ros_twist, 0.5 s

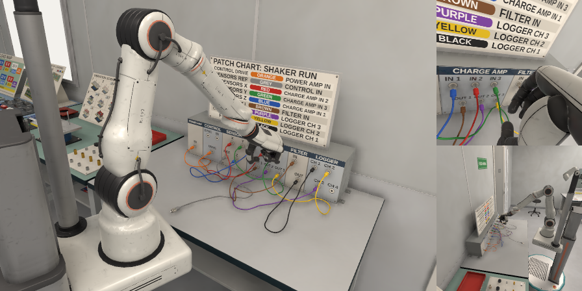R 630 124 145, 16 25 -96, 96 -28 8, 6, tips 24 47 155, 25 87 157, 9 61 105, -14 57 94, -30 56 85. Base. Camera -153 -669 705, 54 74 -41, 82 -58 3

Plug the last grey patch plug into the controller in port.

twist: {linear: {x: -0.176, y: 0.074, z: -0.016}, angular: {x: -0.14, y: -0.06, z: 1.30}}
gripper: {position: 0.006}
thumb: {thumb_x: 0.000, thumb_y: 0.000, thumb_z: 0.000}
index: {index_x: 0.000, index_y: 0.000, index_z: 0.000}
middle: {middle_x: 0.000, middle_y: 0.000, middle_z: 0.000}
ring: {ring_x: 0.000, ring_y: 0.000, ring_z: 0.000}
little: {little_x: 0.000, little_y: 0.000, little_z: 0.000}
cmd_vel: {linear: {x: 0.000, y: 0.000}, angular: {z: 0.000}}
